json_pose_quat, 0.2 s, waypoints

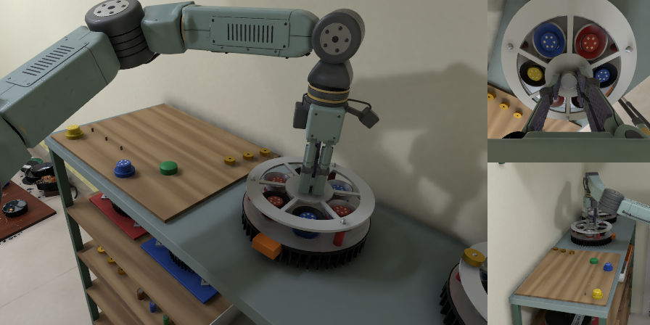R 698 -241 106, 0 0 -100, -84 -54 0, 28. Base. Camera 208 -468 433, 68 53 -50, 64 -76 7
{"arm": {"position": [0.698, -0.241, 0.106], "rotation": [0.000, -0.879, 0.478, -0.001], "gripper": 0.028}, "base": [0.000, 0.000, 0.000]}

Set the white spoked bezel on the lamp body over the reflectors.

{"arm": {"position": [0.698, -0.240, 0.100], "gripper": 0.019}}
